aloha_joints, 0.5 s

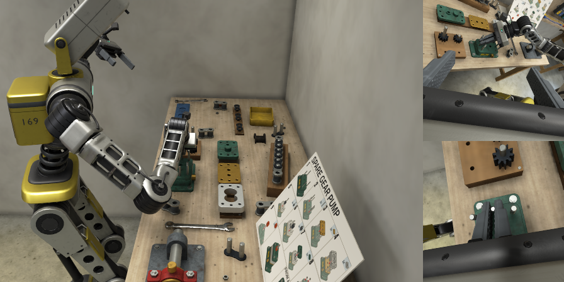R joints 46 29 -61 112 -120 68 -6, 401 32 82, 16 61 -78, 97 -26 0, 6. L joints -23 50 85 143 -47 92 14, 220 272 349, 54 -70 -47, -59 -71 37, 110. Torso joints 421. Base. Camera 168 -1272 826, 23 85 -47, 97 -24 2
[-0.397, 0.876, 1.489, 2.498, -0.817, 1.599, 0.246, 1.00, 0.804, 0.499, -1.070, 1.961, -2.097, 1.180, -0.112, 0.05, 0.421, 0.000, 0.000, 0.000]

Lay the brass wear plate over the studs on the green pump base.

[-0.397, 0.872, 1.488, 2.499, -0.818, 1.600, 0.244, 1.00, 0.812, 0.497, -1.072, 1.958, -2.092, 1.196, -0.108, 0.19, 0.422, 0.000, 0.000, 0.000]
